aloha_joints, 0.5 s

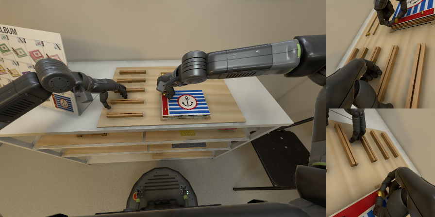R joints 117 34 -109 116 69 -52 59, 477 -33 893, 1 0 -100, 82 57 1, 4, tips 18 33 107, 18 59 109, 7 45 63, -10 43 55, -22 42 50. L joints 75 62 -61 120 78 -66 10, 460 187 883, 1 0 -100, -70 71 -1, 69, tips 15 -5 124, 21 -89 125, 5 -89 125, -13 -89 122, -27 -92 108. Torso joints 198. Base. Head -3 47. Camera 139 -4 1271, 57 -4 -82, -5 -100 1
[1.310, 1.078, -1.066, 2.099, 1.366, -1.148, 0.182, 0.72, 0.015, -0.005, 0.124, 0.021, -0.089, 0.125, 0.005, -0.089, 0.125, -0.013, -0.089, 0.122, -0.027, -0.092, 0.108, 2.050, 0.591, -1.910, 2.029, 1.198, -0.900, 1.025, 0.04, 0.018, 0.033, 0.107, 0.018, 0.059, 0.109, 0.007, 0.045, 0.063, -0.010, 0.043, 0.055, -0.022, 0.042, 0.050, 0.198, 0.000, 0.000, 0.000, -0.054, 0.821]

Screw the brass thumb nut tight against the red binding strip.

[1.303, 1.080, -1.071, 2.098, 1.361, -1.143, 0.180, 0.72, 0.016, -0.006, 0.124, 0.021, -0.088, 0.125, 0.005, -0.089, 0.125, -0.013, -0.089, 0.122, -0.027, -0.092, 0.109, 2.051, 0.561, -1.903, 2.047, 1.136, -0.996, 1.211, 0.00, 0.020, 0.053, 0.094, 0.022, 0.038, 0.094, 0.007, 0.045, 0.063, -0.010, 0.044, 0.055, -0.021, 0.042, 0.050, 0.198, 0.000, 0.000, 0.000, -0.054, 0.820]
